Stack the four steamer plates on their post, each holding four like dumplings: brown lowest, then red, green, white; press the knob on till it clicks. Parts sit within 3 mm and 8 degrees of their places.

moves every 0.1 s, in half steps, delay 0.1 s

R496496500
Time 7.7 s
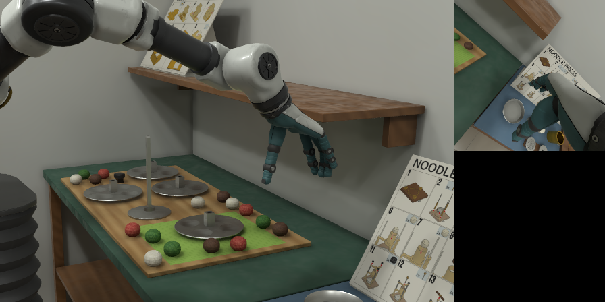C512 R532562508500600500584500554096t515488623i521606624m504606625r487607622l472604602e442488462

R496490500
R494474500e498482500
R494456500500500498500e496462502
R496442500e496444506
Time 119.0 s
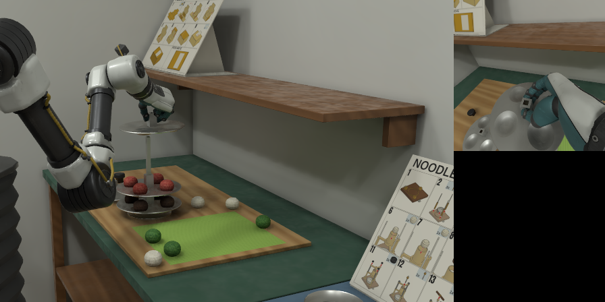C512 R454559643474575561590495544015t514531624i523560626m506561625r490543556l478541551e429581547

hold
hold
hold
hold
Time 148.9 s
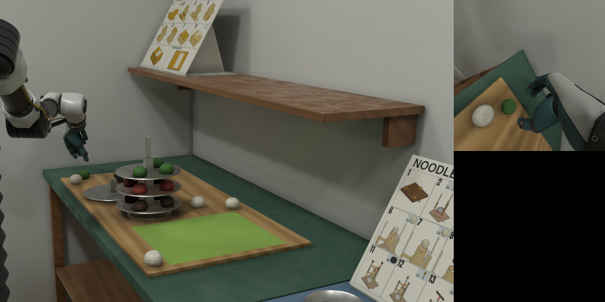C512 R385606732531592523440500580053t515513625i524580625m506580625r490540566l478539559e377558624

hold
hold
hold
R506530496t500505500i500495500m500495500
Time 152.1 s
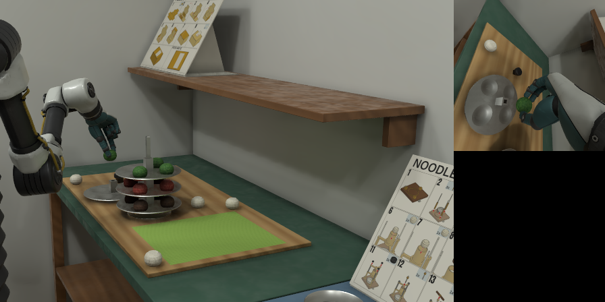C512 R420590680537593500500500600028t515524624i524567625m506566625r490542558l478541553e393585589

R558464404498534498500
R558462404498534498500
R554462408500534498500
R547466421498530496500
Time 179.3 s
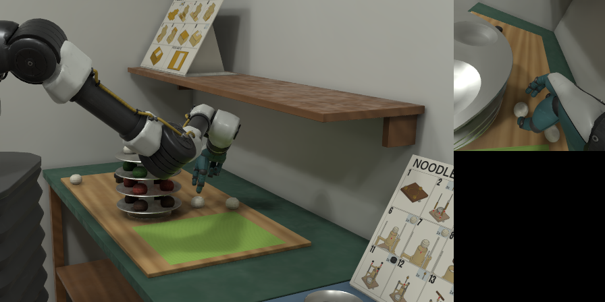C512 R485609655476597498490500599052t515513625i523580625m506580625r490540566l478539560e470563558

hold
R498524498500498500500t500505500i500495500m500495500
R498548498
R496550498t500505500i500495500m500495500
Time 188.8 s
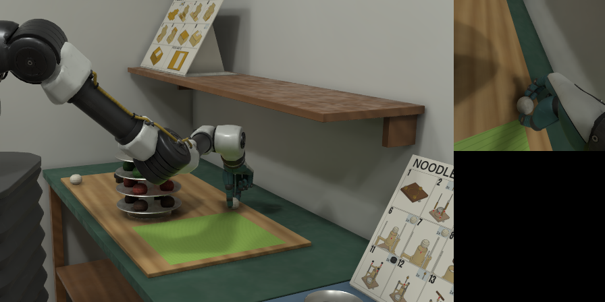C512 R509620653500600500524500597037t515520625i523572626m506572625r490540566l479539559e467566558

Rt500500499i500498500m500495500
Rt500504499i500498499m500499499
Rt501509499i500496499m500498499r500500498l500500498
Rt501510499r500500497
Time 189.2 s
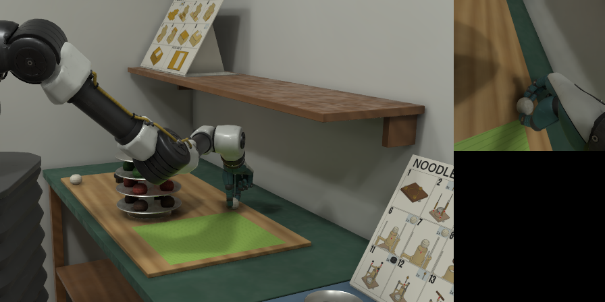C512 R509620653500600500524500597033t515521624i524569626m506569626r490540566l479539559e467566558

R498492498m500497499l501500497
R498474498i499495499m500496499r500500497
R496456496500498498500r500500497l501500498
R475448492501490492500l500500498
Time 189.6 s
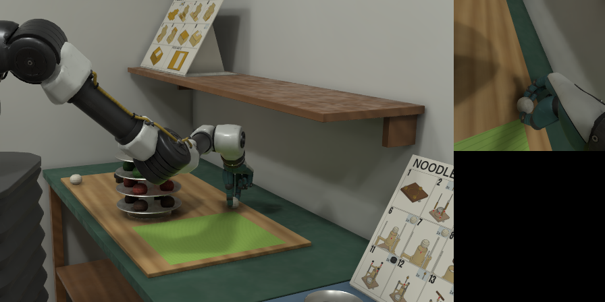C512 R509618653500600500524500597031t515523625i524568626m506569625r491540563l479539556e468565557

R451454483503482486500r500500497l500500498
R432462474503476480500
R424462473503472478500m500498499r499501498l500501498
R424454475503470478500
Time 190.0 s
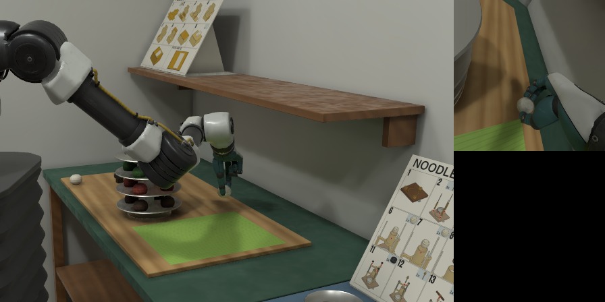C512 R501609650510600502513497599030t515523625i523568626m506568625r491540559l479539554e471566548

R434442478501468480500
R447430483497466482500r500501499l500501499
R457422489495464486500t500508498i500495499m500497499
R468416494493462488500
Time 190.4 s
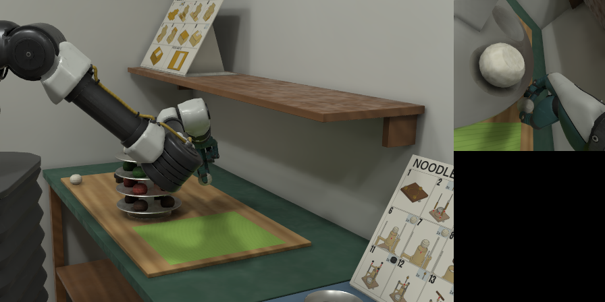C512 R488599646524597506490496599029t515524625i523567626m506568625r490541558l479540552e475564541

R474416496491462493500
R474418498492462495500
R474428496492462499500
R470442494492462503500
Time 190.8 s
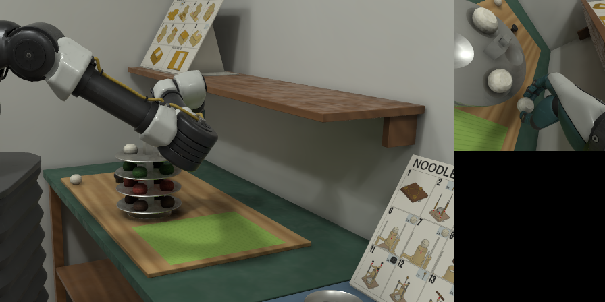C512 R482582645529596508464503593028t515524624i524567625m507568625r490541558l478541552e483553542

R465452492492464505500
R461462489490464507500
R461468485491464509500
R463470480491464509500
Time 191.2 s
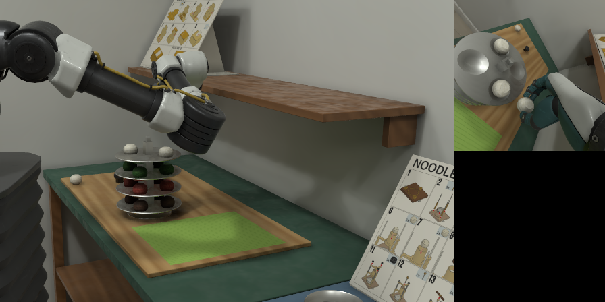C512 R476572644524597509440507580028t515525624i524567625m507568625r490541558l478541552e486546545

R464472476491464509500
R464472472491462509500
R464474470491464509500
R462476468491464509500
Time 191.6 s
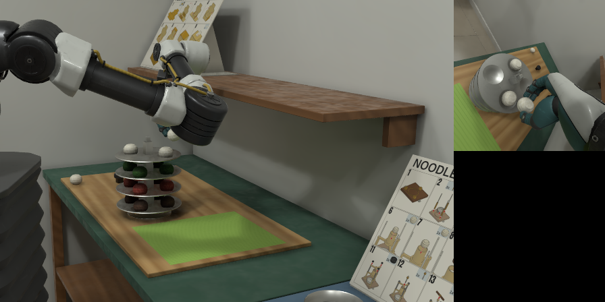C512 R468567639516598508421508561028t515525624i524567625m507568625r490541558l478541552e488542547

R460480467491462509500t502507499r500501500
R458488469491462509500
R454496471491462509500
R450506477493464509500
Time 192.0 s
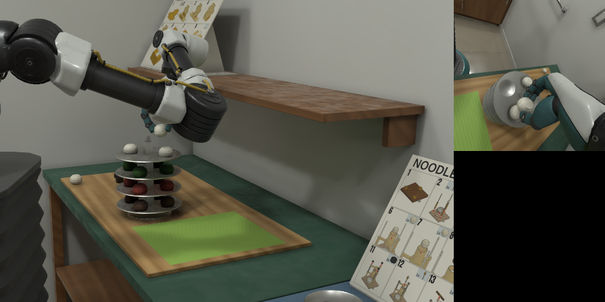C512 R460564633508600505407505537028t516525624i524567625m507568625r490542558l478541552e487541550

R449512483493464509500
R453514487492470507500
R463512490494476504500
R480506495496486502500
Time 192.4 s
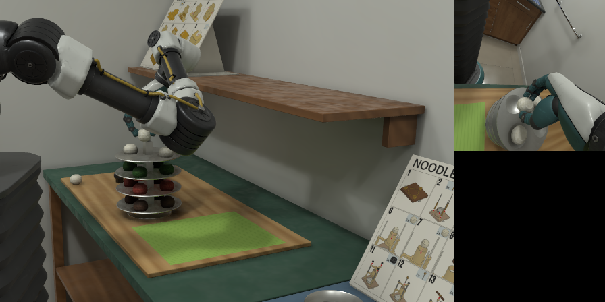C512 R450566629501600501401501513028t516525624i524567625m507568625r490542558l478541552e480550557

hold
hold
hold
R498528498
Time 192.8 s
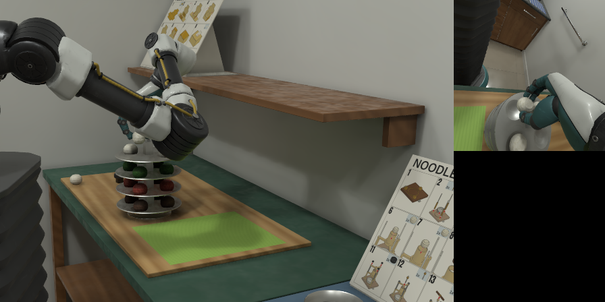C512 R447568629500600500400500506028t516525624i524567625m507568625r490542558l478541552e477553560

R498558498
R498560498
R498536498
R498516498
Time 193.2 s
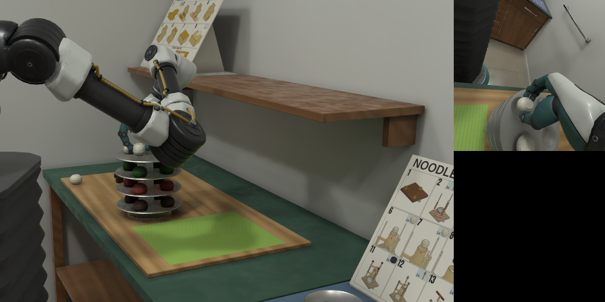C512 R447577629500600499400500506028t516525624i524567625m507568625r490542558l478541552e475557557

hold
hold
hold
Rt500504499i500498499m500499500
Rt500499500i500499500m500499500
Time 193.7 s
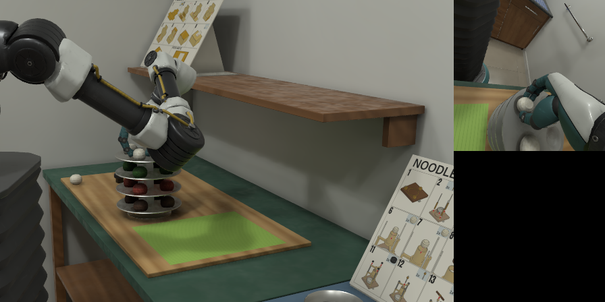C512 R447579629500600500400500507028t516525624i524567625m507568625r490542558l478541552e475558556

R498494500t500498500i500502500m500502500
R498490500t500496500i500504500m500504500
R496472498t500490500i500513500m500511500r500500502l500500502
R492456501500502500500m500510500r500500503
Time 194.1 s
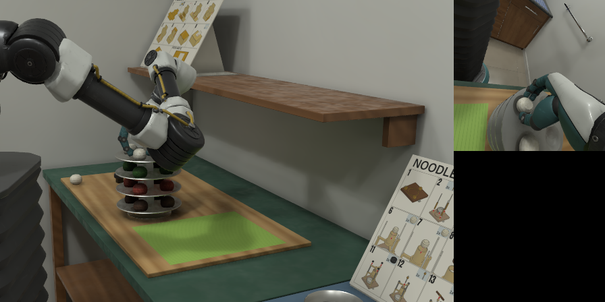C512 R447579629500600500400500507033t516522624i524569625m507570625r490542558l478541552e475558557

R463456518500510502500t500494500r500500504l500498505
R430470539502516502500r500500503
R407492552502520502500l500500503
R402510559500524504500r500500502l501500502
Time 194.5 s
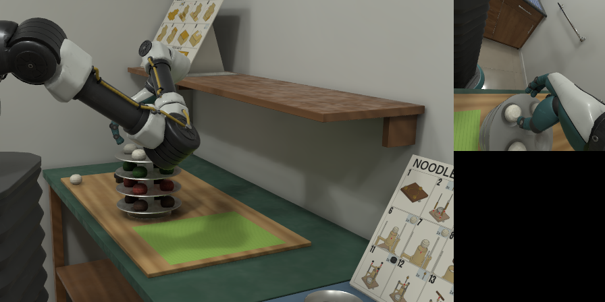C512 R441571633499600500401499513052t515513624i524580626m507580625r490542562l478539557e470560563

R404526560500524504500
R408534562502524504500r500500502
R414538562502522502500r500499501l500500501
R418542562500522500500r500499501
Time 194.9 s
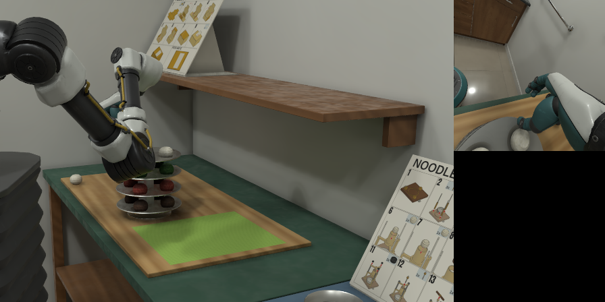C512 R421576646496600501404496529053t515513624i524580625m507580625r490542564l479539559e445571575

R418546564500522498500
R418550566502522498500r500499501
R416550566502522498500
R418550566500524496500r500499501
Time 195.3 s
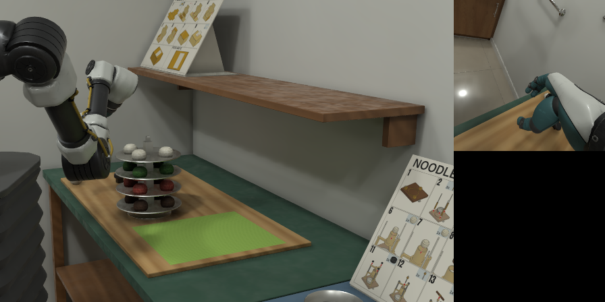C512 R405586660496600500410496544053t515513624i524580625m507580625r490541565l479539559e420573582

R418550564500524496500
R416552564502522496500
R416552562502522496500
R418548560502522496500
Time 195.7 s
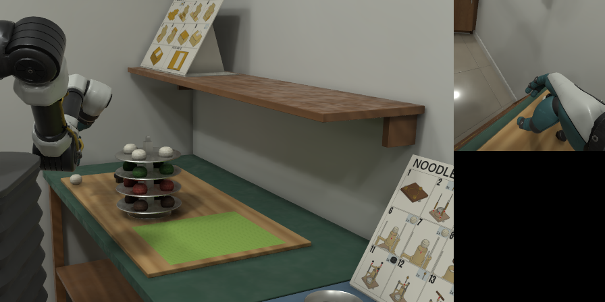C512 R388597674498600499418499558053t515513624i524580625m507580625r490540566l479539559e403569587

R431542549502520498500
R450532535504516498500
R475516518
R492504505
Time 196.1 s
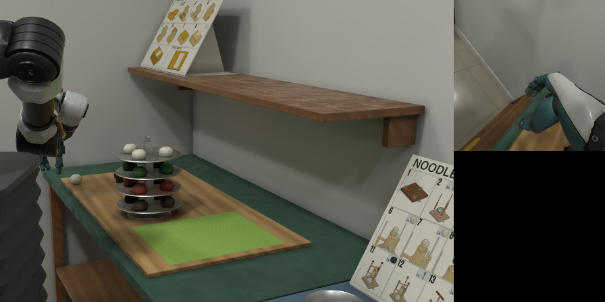C512 R374605685500600499427500568053t515513624i524580625m507580625r490540566l479539559e393561591

hold
hold
R500498500
hold
